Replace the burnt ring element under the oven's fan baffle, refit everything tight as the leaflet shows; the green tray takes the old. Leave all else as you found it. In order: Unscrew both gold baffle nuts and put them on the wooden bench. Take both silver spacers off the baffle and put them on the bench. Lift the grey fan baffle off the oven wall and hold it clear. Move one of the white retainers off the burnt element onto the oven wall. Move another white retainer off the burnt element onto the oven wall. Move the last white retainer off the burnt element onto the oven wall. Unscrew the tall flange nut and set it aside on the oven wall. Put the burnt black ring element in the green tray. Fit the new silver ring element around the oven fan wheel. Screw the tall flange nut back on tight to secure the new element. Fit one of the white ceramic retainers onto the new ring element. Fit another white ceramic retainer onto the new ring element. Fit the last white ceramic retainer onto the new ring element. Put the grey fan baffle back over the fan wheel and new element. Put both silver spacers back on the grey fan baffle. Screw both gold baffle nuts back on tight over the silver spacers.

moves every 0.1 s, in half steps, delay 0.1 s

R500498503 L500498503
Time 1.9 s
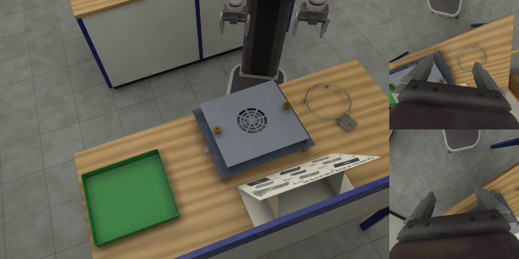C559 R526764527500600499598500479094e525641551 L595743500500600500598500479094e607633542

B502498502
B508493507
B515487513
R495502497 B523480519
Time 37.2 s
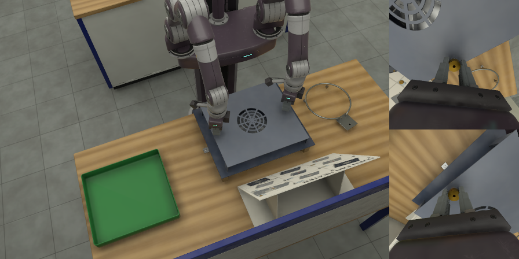C559 R504784416499600500496500600025e487675460 L573783442500600500518500598027e568671484

R501498502502382499500 L500498503500382500500
R501498502502384499500 L500498503500386500500
R501498502502382499500 L498498501500384500500
R500498503502384499500 L498498501500384500500
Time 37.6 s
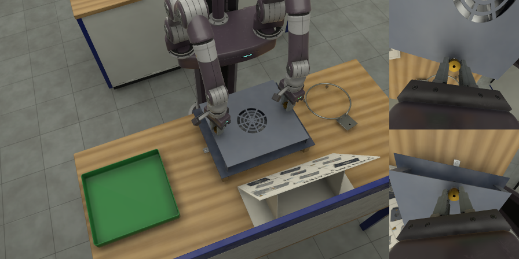C559 R504784416500600500419500559025e487675460 L573783442500600501434499575027e568671484

R500498503502384499500 L500498503499384498500
R500498503502394499500 L500498503499392498500
R500496503500432500500 L498494501500432500500
R498492501499478498500 L500492500500478500500
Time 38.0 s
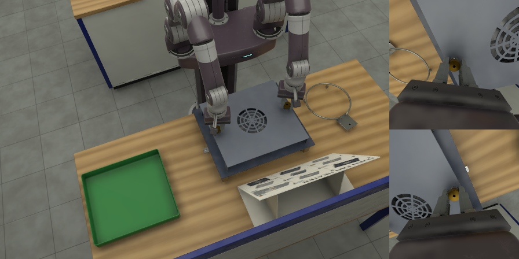C559 R504784416500600500401500490025e487675460 L573783442500600500401499512027e568671484

hold
L500496503
hold
hold
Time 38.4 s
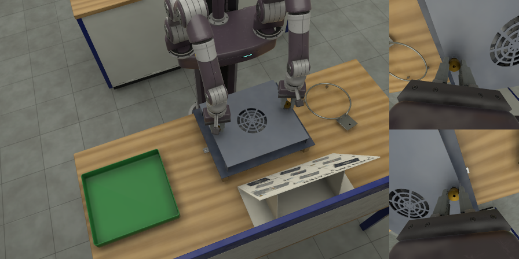C559 R504783416500600500401500488025e487674460 L573782442500600500401500510027e568671484

R500490503 L498490501
R497482503 L503480500
R480480502500506500500 L523480493
R459486499500514500500 L548488482
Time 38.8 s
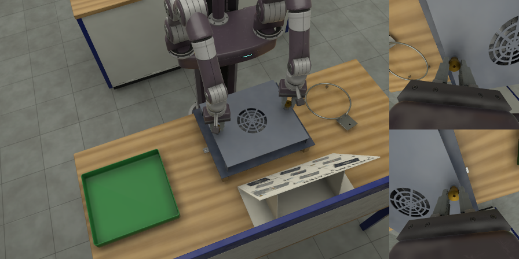C559 R502780416500600500400500490025e485673462 L576780441499600500401500510027e569670485

R439514495501518502500 L568512472
R427544492501522502500 L580540467
R425558494498524501500 L582554466
R427564495498524501500 L581558469
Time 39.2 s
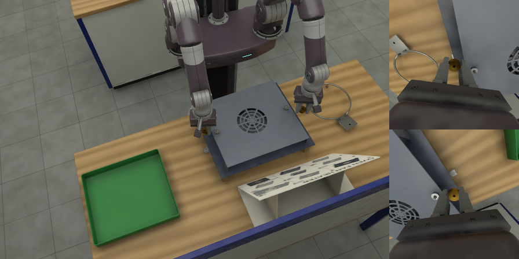C559 R487788414501600500400501506025e479676457 L592787434499600501401499510027e578678477

R436570497498522501500 L574564472
R449574499498522501500 L564572476
R460578500498524501500 L551580482
R475576498498522501500 L535582488
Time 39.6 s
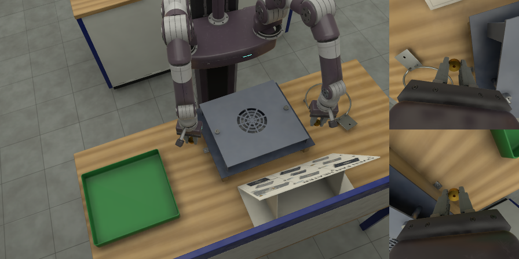C559 R475805413501600501403500524025e473686448 L606802428499600501401499510027e589692468

R487566501498518501500 L519574494
R494550502498512501500 L506560498
R497534503 L501540502
R498516501 L500518503
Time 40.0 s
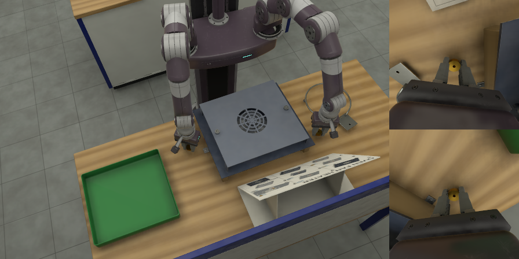C559 R473817413500600500406500533025e472696442 L609816426500600500401499510027e592703464

R500504503 L498506501
hold
R501502502500502500500
hold
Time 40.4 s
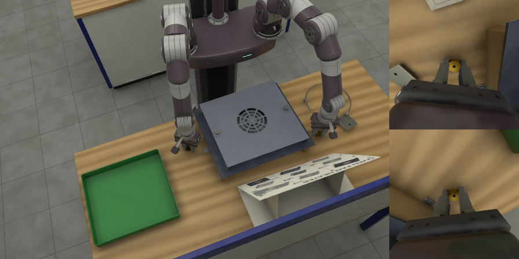C559 R473817413500600500406500534025e472696442 L609816426500600500401500510027e592704464

hold
R500498500 L500498500
hold
hold
hold
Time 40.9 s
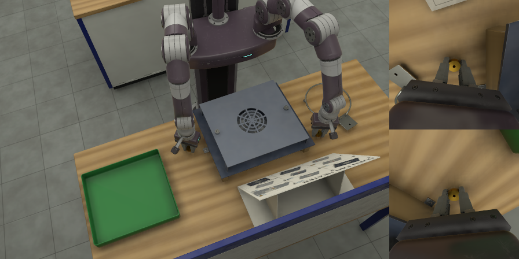C559 R473817413500600500406500534025e472696442 L609816426500600500401500510027e592704464

hold
R500500503500500500517 L500498503500500500516
hold
hold
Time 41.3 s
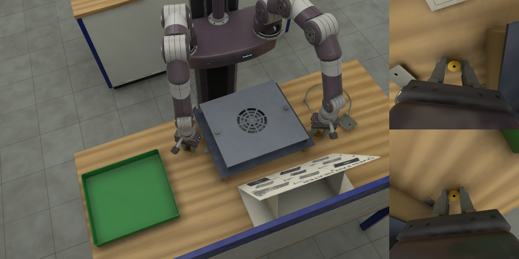C559 R473817413500600500406500534041e472696442 L609816426500600500401500510043e592704464

R498498501 L498500501
R498494501 L498496501
R500486503 L497488503
R501470504 L497476503
R503444503 L495452504500502500500
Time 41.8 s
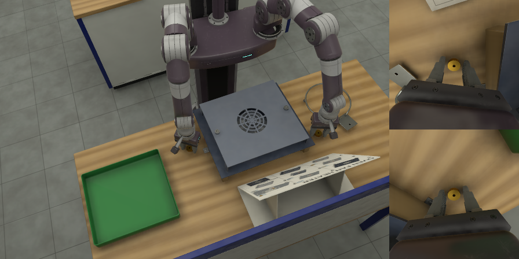C559 R473816413500600500406500534042e472695443 L609816426500600500401500510043e592703464

R511424501 L491428505500504500500
R530410503 L476414513500506500500
R546408507 L460412519500506500500
R562414507 L443420526501506502500
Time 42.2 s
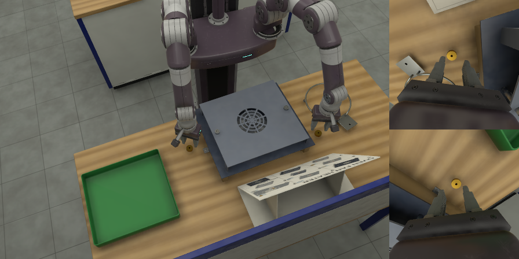C559 R478798413500600499406500534042e475680453 L605799428500600499401500514043e586687471

R573422508 L430430529501508502500
R579428508 L423442533501508502500
R579444508 L417448536503508500500
R570478507 L415452537503506500500
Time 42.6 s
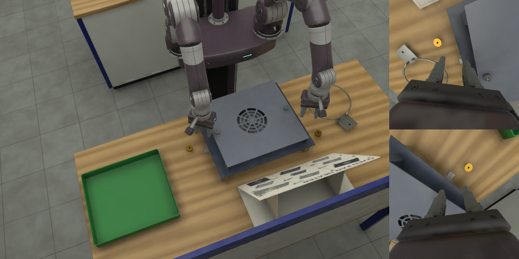C559 R494782415499600499406500534042e483672462 L590785435500600499402501519043e575675480

R553510506 L421464534501506502500
R528530505 L437496528503506503500
R507536502 L458524518503504503500
R502528499 L479534510
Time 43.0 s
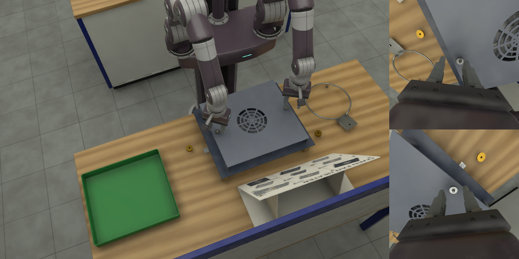C559 R504784416500600500406500534042e487676459 L575781441500600500403500524043e568671484

R501514502 L494530505
R500504503 L498520504
L498512504
hold
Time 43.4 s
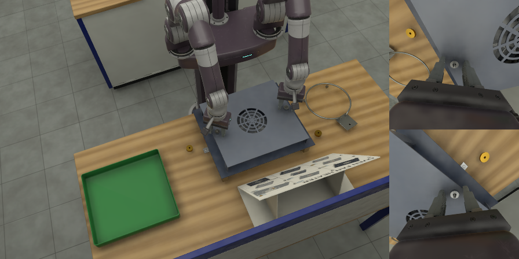C559 R504788416500600500406500534042e488677458 L573787442500600500403500524043e568674481

hold
R500498503500500500460 L500498503500500500460
R500498503500500500460 L500498503500500500460
R500498503500500500467 L500498503500500500460
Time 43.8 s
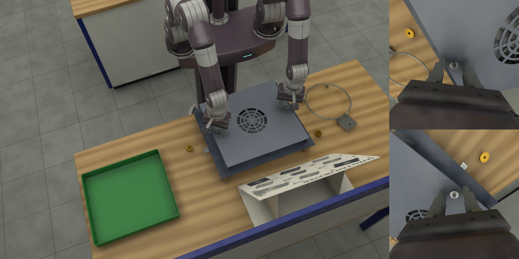C559 R504788416500600500406500534020e488677458 L573787442500600500403499524028e568674481

L500498500500500500491
L500498500500500500491
R500494500 L498494501500500500491
R498486501 L500486503
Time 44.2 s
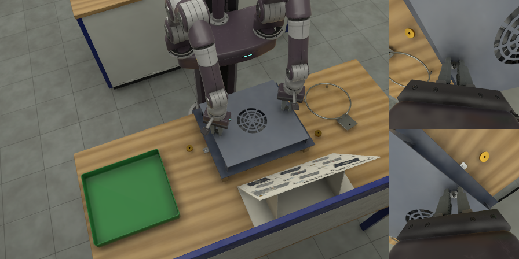C559 R504788416500600500406500534018e488677458 L573787442500600501403499524018e568674482

R500472503 L500476503
R498460501 L500464503
R481468490 L514466495
R458490473 L538474485
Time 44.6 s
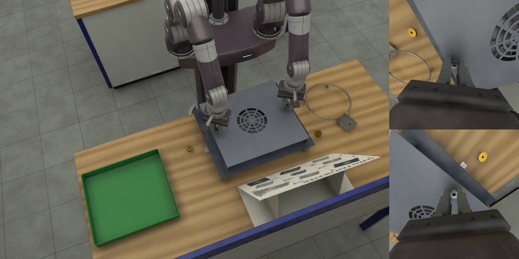C559 R503781415500600500406500534018e485673461 L574781442500600500403500524018e568670485

R442522461 L558502478
R434550454 L573534471
R432566456 L578552471
R436574460 L580556473
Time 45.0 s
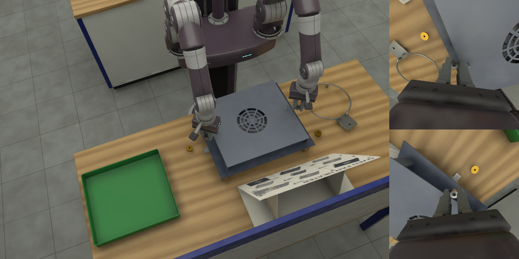C559 R492786408501600501406500534018e481678454 L585783437499600501403499524018e574674481

R448580468 L578556474497502497500
R459586477 L578558474
R474582486 L580558473
R486576493 L578558471
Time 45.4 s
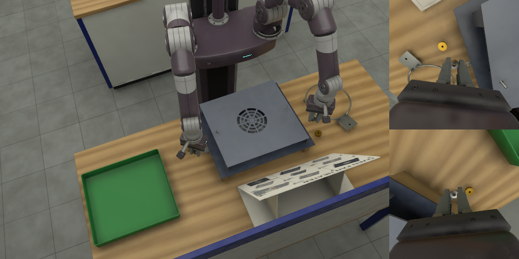C559 R479806400500600501406500534018e475695441 L605797430499600501403499525018e588690470

R495560497 L575560474
R498538501 L570560476
R500518503 L549556483
R500504503 L527552492
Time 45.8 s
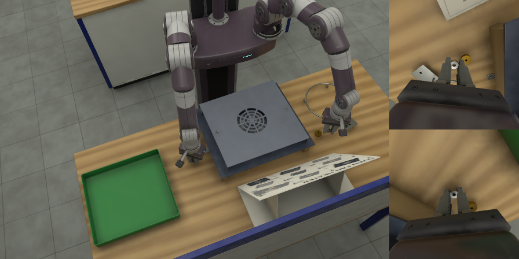C559 R478818399500600500406500534018e475702438 L621810423499600501403499525018e598705465

L513538497
L503520497
L497508500
L497504503
